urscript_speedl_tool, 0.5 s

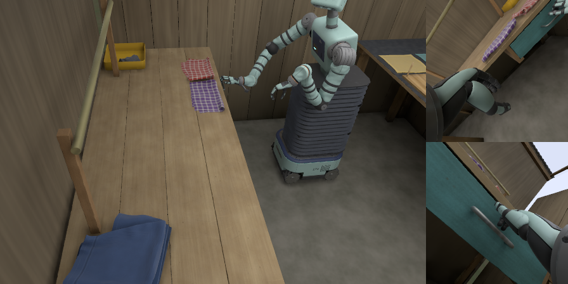R 107 1195 1961, -81 57 -12, -56 -82 -7, 0, tips 54 81 67, 20 68 88, 4 71 93. L 408 1047 1611, -11 99 -1, 98 11 17, 36, tips 13 -15 104, 18 -64 105, 3 -64 105. Base. Camera 1893, 2 66 75, 100 -4 0

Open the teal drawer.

speedl(in_tool([0.000, -0.010, 0.019, 0.00, 0.00, 0.00]), a=5) # right
rq_move(255) # right
set_thumb([0.000, 0.000, 0.000]) # right
set_index([0.000, 0.000, 0.000]) # right
set_middle([0.000, 0.000, 0.000]) # right
speedl(in_tool([0.000, 0.000, 0.000, 0.00, 0.00, 0.00]), a=5) # left
rq_move(141) # left
set_thumb([0.000, 0.000, 0.000]) # left
set_index([0.000, 0.000, 0.000]) # left
set_middle([0.000, 0.000, 0.000]) # left
set_base([0.000, 0.000, 0.000])
